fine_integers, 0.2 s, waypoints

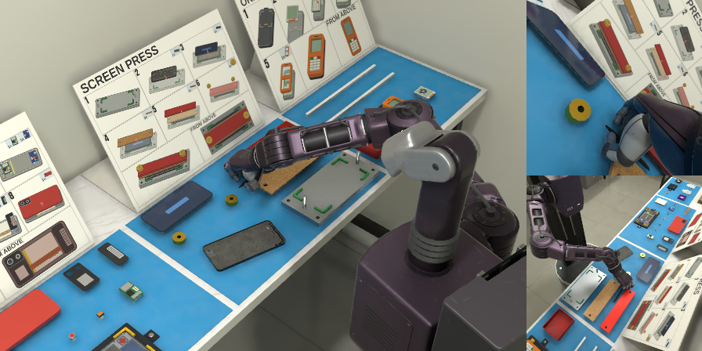R 632 -80 2, 12 -11 -99, 97 24 9, 7, tips 14 25 90, 15 53 91, 5 36 63, -8 34 55, -18 33 50. Base. Camera -378 609 1105, 60 -45 -66, -59 -81 0
63212,-8049,239,18378,23431,-132,685,1450,2525,9034,1515,5294,9133,455,3648,6258,-843,3384,5550,-1803,3299,5041,0,0,0

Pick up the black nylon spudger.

63210,-8008,-387,18327,23381,-138,685,1457,2533,9034,1505,5305,9138,530,3660,6263,-845,3384,5576,-1787,3261,5026,0,-2,-1
